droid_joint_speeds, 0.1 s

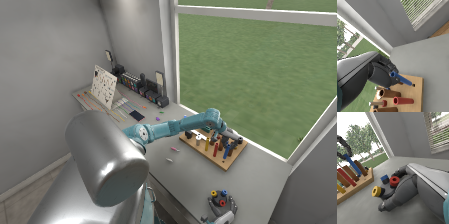R joints 60 15 -98 86 141 23 -5, 460 156 19, -7 93 -36, 100 8 1, 86, tips 15 -4 124, 24 97 126, 6 97 125. L joints 36 47 -4 117 42 -97 26, 509 365 172, 0 -1 -100, -100 -9 0, 9, tips 16 -35 125, 24 -59 125, 6 -59 125. Torso joints 274. Base. Camera 286 -167 863, -11 75 -65, 99 9 -6

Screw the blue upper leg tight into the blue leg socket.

[-0.49, -0.35, 0.10, 0.25, 0.18, 1.79, -0.34, 0.10, 0.000, 0.000, 0.000, 0.000, 0.000, 0.000, 0.000, 0.000, 0.000, 0.00, 0.00, 0.00, 0.00, 0.00, 0.00, 0.00, 1.00, 0.000, 0.000, 0.000, 0.000, 0.000, 0.000, 0.000, 0.000, 0.000, 0.000, 0.000, 0.000, 0.00]
